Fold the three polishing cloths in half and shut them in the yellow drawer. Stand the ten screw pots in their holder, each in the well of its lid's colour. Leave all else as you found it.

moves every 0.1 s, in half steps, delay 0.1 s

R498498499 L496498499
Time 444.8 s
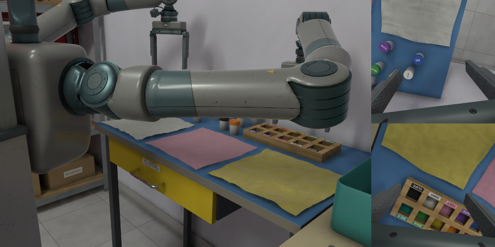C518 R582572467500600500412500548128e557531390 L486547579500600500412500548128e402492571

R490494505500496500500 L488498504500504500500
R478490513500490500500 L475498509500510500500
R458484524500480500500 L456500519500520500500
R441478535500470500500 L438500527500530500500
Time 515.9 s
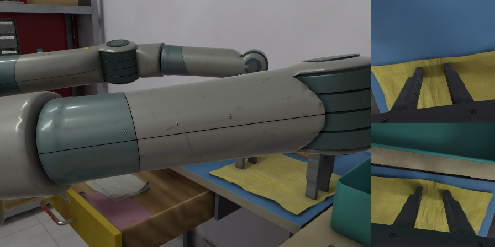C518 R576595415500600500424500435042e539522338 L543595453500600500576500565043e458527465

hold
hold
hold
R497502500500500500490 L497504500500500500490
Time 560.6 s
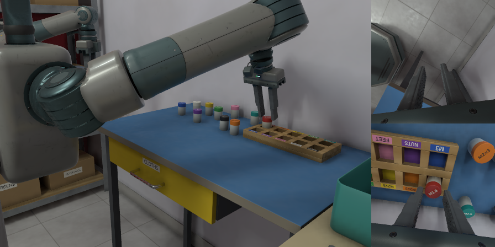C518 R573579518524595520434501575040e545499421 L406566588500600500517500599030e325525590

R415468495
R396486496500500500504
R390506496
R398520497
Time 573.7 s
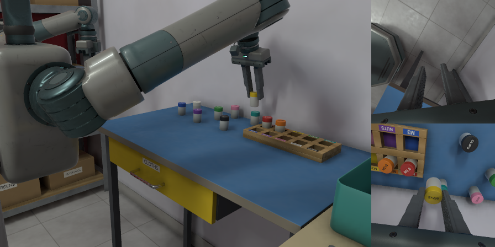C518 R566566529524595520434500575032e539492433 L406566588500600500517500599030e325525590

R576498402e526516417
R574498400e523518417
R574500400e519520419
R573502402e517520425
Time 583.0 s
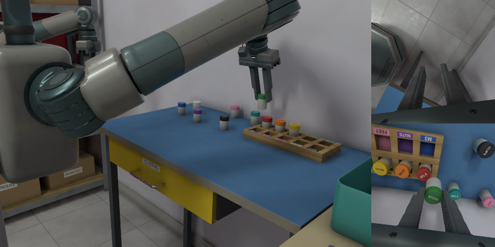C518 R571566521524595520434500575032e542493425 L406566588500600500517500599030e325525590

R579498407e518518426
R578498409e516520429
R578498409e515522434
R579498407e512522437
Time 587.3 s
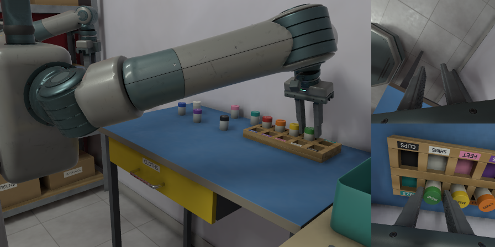C518 R599584489524595520434501576039e550508397 L406566588500600500517500599030e325525590

R497452500e494478508
R496442505e491472513
R484442528e490468531
R470452553
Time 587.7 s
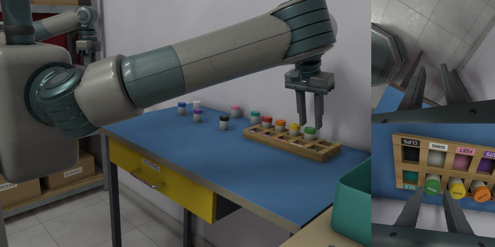C518 R598577489524595520435501576039e549505397 L406566588500600500517500599030e325525590

R454470582
R448486598500500500503
R443496607e489488599
R441500610e484490602
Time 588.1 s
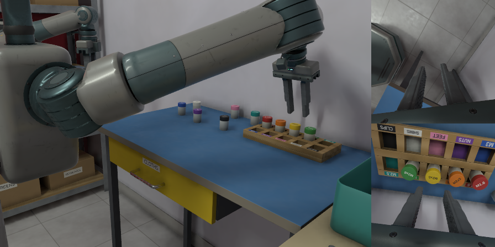C518 R591572504524595520435501576042e548501407 L406566588500600500517500599030e325525590

R439498608e480490604
R439498608e477498604
R442498608e474502604
R442500608e470506606
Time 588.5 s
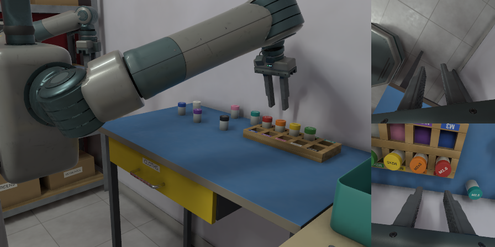C518 R580572523524595520435501576042e544499425 L406566588500600500517500599030e325525590

R443506604e469512605
R445514598e468516599
R460532571
R478544541
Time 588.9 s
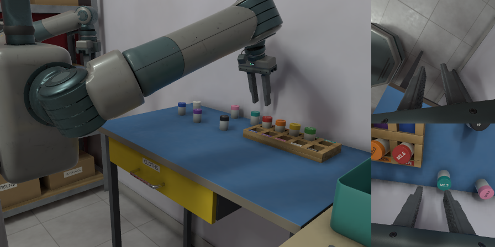C518 R571574542524595520435501576042e539500443 L406566588500600500517500599030e325525590

R493554515
R496556502
R498548499
R500536497
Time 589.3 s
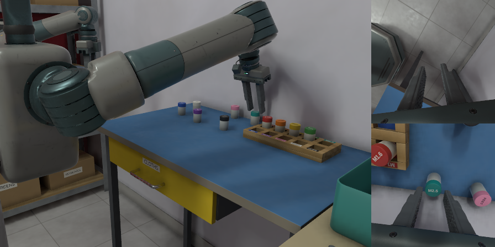C518 R569584545524595520435501576042e539506449 L406566588500600500517500599030e325525590

R500520497
hold
hold
hold
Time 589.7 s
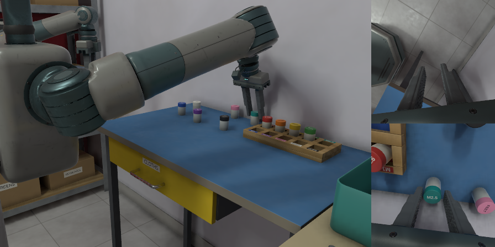C518 R569587545524595520434500576042e539507449 L406566588500600500517500599030e325525590

hold
hold
R500498497500500500496
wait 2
R500498497500500500496
hold
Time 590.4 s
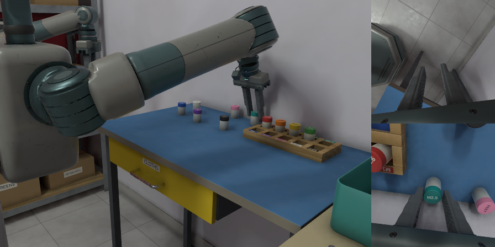C518 R569587545524595520434501576034e539507449 L406566588500600500517500599030e325525590

R500498497500500500496
hold
R500498497500500500496
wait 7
R501498496
hold
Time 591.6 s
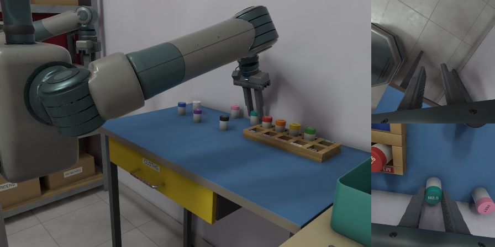C518 R569587545524595520434501576032e539507449 L406566588500600500517500599030e325525590

hold
hold
hold
R500484497e495494503
R500468497e492484503
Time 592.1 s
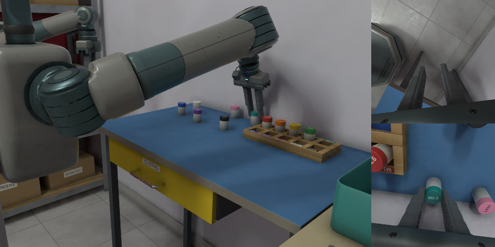C518 R569587545524595520434501576032e539507449 L406566588500600500517500599030e325525590

R498444499e489476501
R497428497e489472501
R498420496e487470500
R502420491e488470498
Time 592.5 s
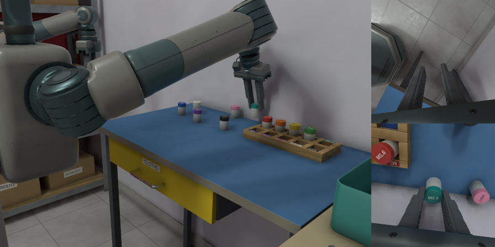C518 R569576545524595520434501576032e537502448 L406566588500600500517500599030e325525590

R516432469e498474477
R532448444e510480454
R547468417e525490427
R555484402e530496415
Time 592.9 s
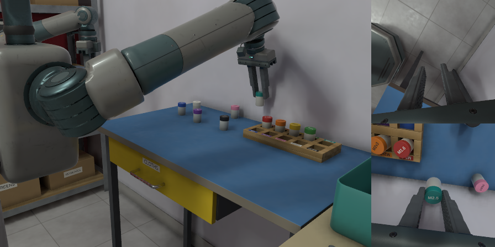C518 R572567539524595520434501576032e538498444 L405566588500600500517500599030e325525590

R560494393e531500411
R561498392e528504411
R561500392e526508411
R560498393e523512412
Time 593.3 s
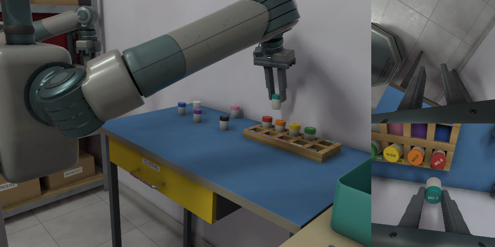C518 R583566521524595520434500575032e543497428 L406566588500600500517500599030e325525590

R561498392e519514413
R559498390e516516416
R561500392e512516418
R560498393e508516420
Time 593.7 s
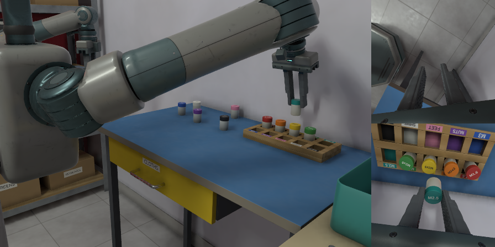C518 R595566500524595520434500575032e547499407 L406566588500600500517500599030e325525590

R560498393e507518427
R558502395e504520430
R548516412e505524444
R536534436e507526461
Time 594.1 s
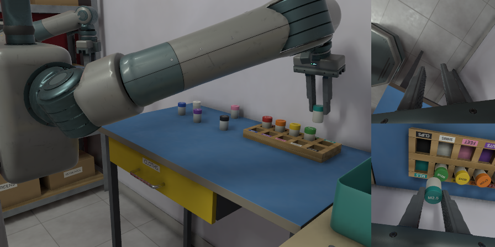C518 R605567483524595520434500576032e548502394 L406566588500600500517500599030e325525590

R519548466e507528480
R507554485e506524492
R498546496
R498536499
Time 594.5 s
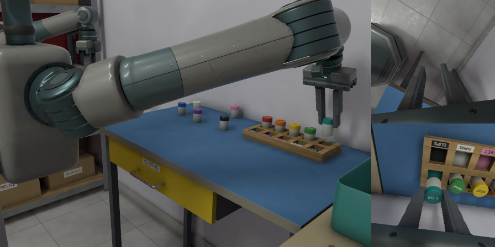C518 R607576479524595520434501575032e549506391 L406566588500600500517500599030e325525590

R497520497
R498508499
hold
hold
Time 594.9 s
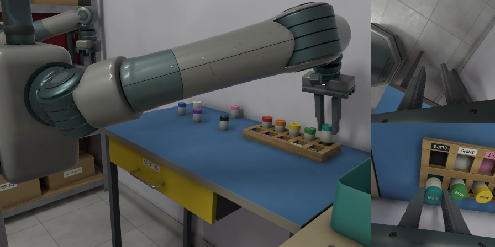C518 R607578478524595520435501576032e549508391 L406566588500600500517500599030e325525590

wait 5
R497504500
R499510502
R499518502
R500520500
R498522499
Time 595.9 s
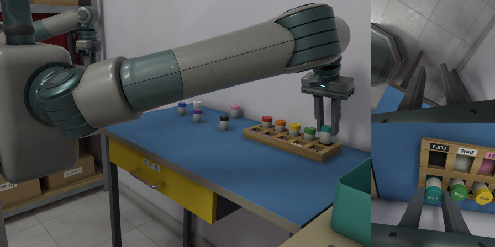C518 R607580479524595520434501576032e550508391 L406566588500600500517500599030e325525590

R498520499
R498514499
hold
hold
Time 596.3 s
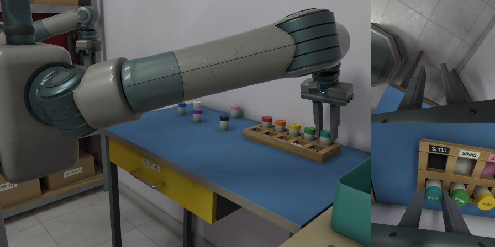C518 R607584479524595520434501576032e550510391 L406566588500600500517500599030e325525590

hold
R498498499500500500510
R498498499500500500508
hold
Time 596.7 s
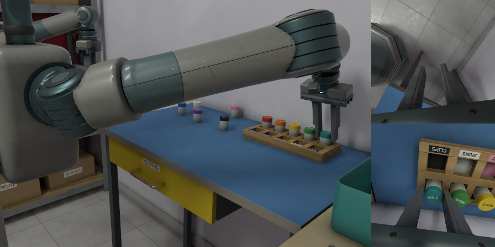C518 R607584479524595520434501576041e550510391 L406566588500600500517500599030e325525590

hold
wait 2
R500486497
R498472499
R497452500
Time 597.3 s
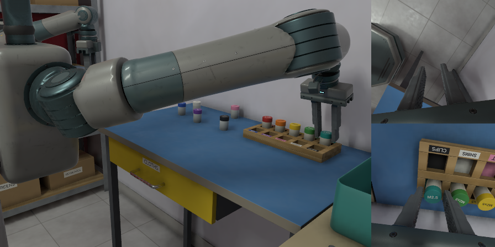C518 R607583479524595520434501576040e550510391 L406566588500600500517500599030e325525590

R490442505e492474506
R472442524e491470516
R450452544e491466529
R426470566e492470540
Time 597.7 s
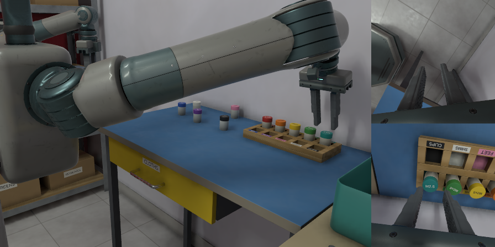C518 R603573483524595520434500576040e549505393 L406566587500600500517500599030e325525590

R412486575e494474550
R406496583e493476557
R405498584e492476562
R405500584e490476567
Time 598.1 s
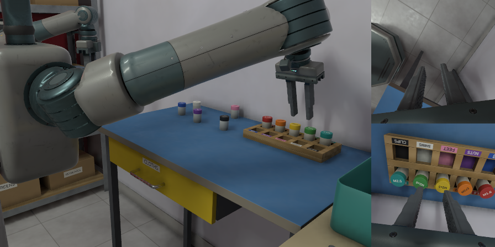C518 R588572497524595520435501576040e547500402 L406566588500600500517500599030e325525590

R403500583e489478572
R403500583e486480575
R405498584e484482578
R405498584e480482582
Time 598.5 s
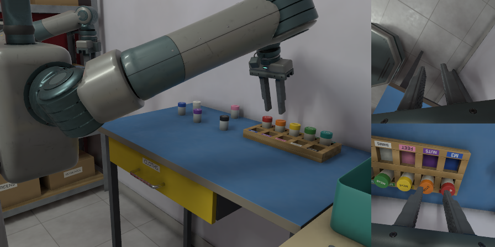C518 R573572510524595519435501576040e546496411 L406566588500600500517500599030e325525590

R405498584e477484586
R405498584e473486587
R405500584e470488590
R406500583e466490592
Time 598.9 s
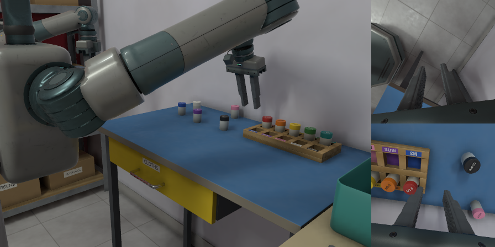C518 R557572525524595519435501576040e542493426 L406566588500600500517500599030e325525590

R406498583502500501503e462490591
R406498583e458494593
R406498583e454496594
R403498583e449500593
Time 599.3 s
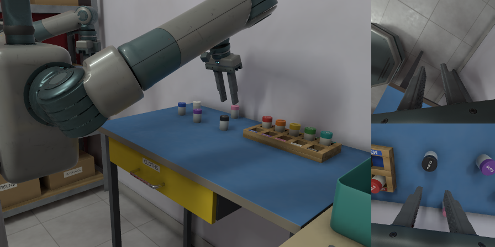C518 R540572540524595520435501576043e535490442 L406566588500600500517500599030e325525590

R406498583e446502594
R406498583e441506594
R406498583e436508593
R403498583e432512592
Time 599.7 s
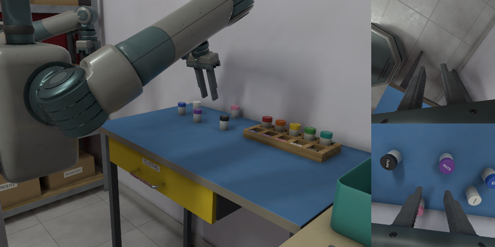C518 R521572557523595519435501576043e523490462 L406566588500600500517500599030e325525590

R405500584e428516591
R407506581
R411514577
R434528556
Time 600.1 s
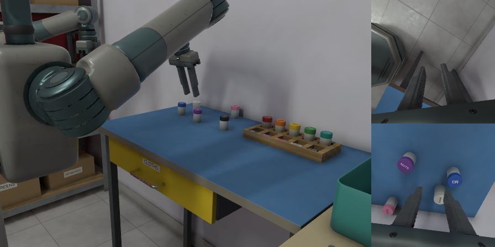C518 R507573570523595519435501576043e513492474 L405566588500600500517500599030e325525590

R459542533
R484554513
R495556503e497528516
R498550499
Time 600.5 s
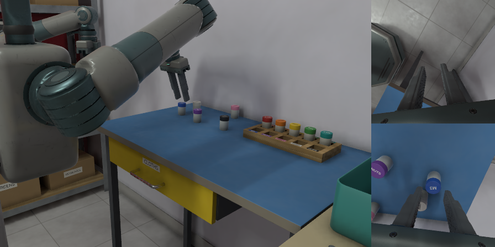C518 R500582577523595520435500576043e507499483 L406566588500600500517500599030e325525590

R500536497
R500520497
hold
hold
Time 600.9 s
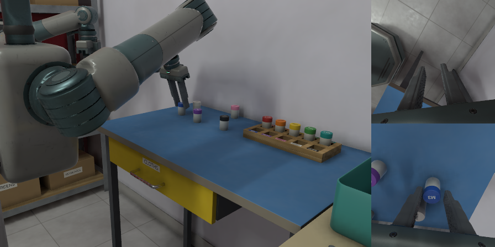C518 R500587577523595520435500576043e507501484 L406566588500600500517500599030e325525590

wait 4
R501498496
hold
hold
hold
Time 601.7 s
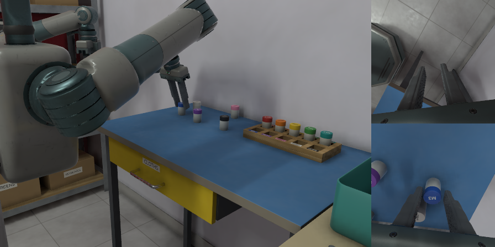C518 R500587576523595520435500576043e507501483 L406566588500600500517500599030e325525590

R500498497500500500496
hold
R500498497500500500496
hold
R500498497501500498496
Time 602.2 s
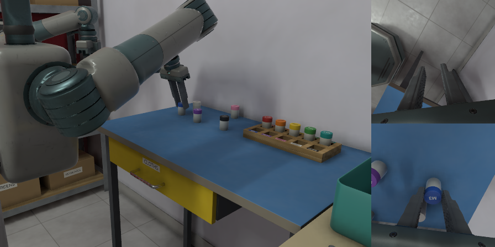C518 R500587576523595520435500576035e507501483 L406566588500600500517500599030e325525590

hold
R500498497500500500496
hold
hold
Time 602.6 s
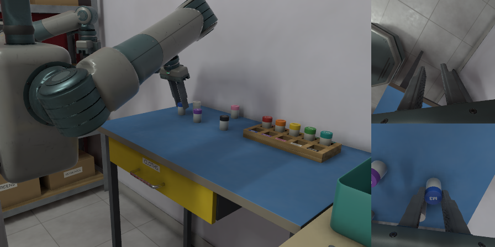C518 R500587576524595520435500576032e507501483 L406566588500600500517500599030e325525590

hold
R500482497
R500466497
R500442497
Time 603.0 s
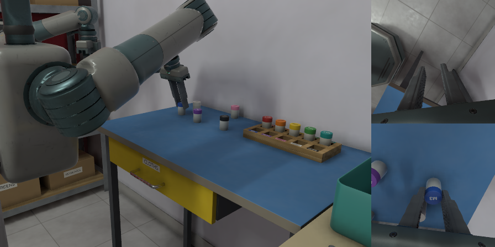C518 R500586576523595520435500576032e507500483 L406566588500600500517500599030e325525590

R501426496
R506418490e495466485
R518422479e504462474
R543444453e529464454
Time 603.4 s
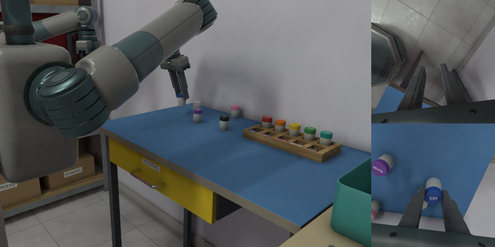C518 R500576576523595520435500576032e506496481 L406566588500600500517500599030e325525590

R565468427e556472435
R583488408e573480418
R587496404e574486413
R587500404e570490412
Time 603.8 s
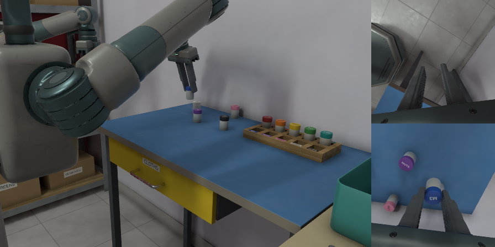C518 R510568566524595520434500576032e514489470 L406566588500600500517500599030e325525590

R585498407e565494411
R585498404e561498410
R587498404e558502407
R587498404e554504406
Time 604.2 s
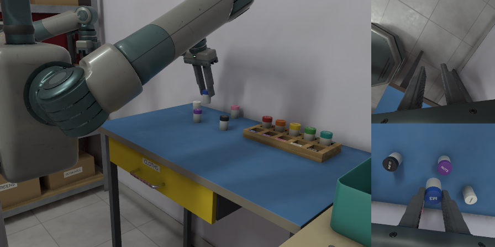C518 R525569550524595520434500575032e527487454 L405566588500600500517500599030e325525590

R586498405e548506407
R586498405e545510407
R586498405e541512406
R586498405e538516406
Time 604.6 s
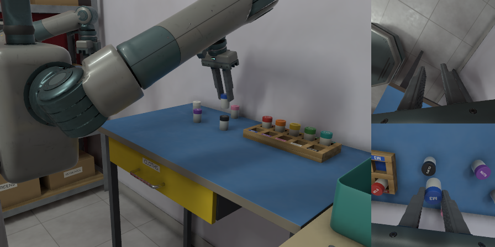C518 R542569531523595520434500576032e537488432 L406566588500600500517500599030e325525590

R586500405e532518407
R585506407e530522410
R578512414e526526420
R556528437e520526446
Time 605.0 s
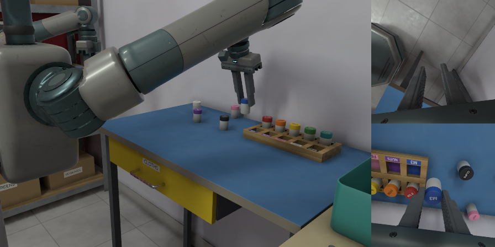C518 R558569515523595520434500576032e543492415 L406566588500600500517500599030e325525590

R528542464
R510546485
R501536496
R500520497
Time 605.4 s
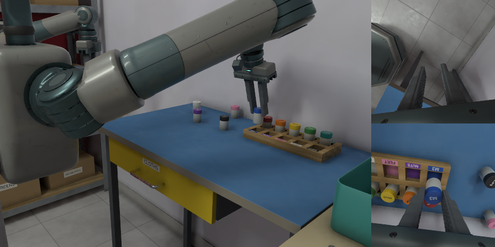C518 R563575509523595520434500576032e545495412 L406566588500600500517500599030e325525590

hold
R500500497
hold
hold
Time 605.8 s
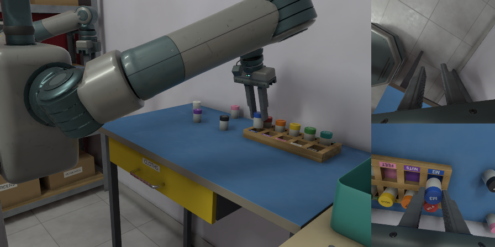C518 R563578509524595520435500576032e545496412 L406566588500600500517500599030e325525590

hold
R498504499
R498512499
R498520499
R500522497
R500522497
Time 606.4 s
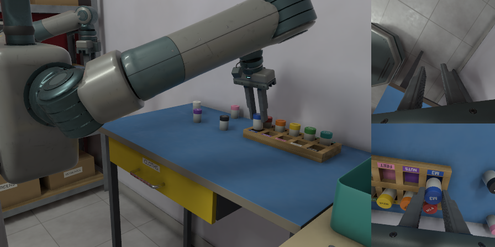C518 R563581509524595520435501576032e546498413 L406566588500600500517500599030e325525590

R500520497
R500514497
hold
hold
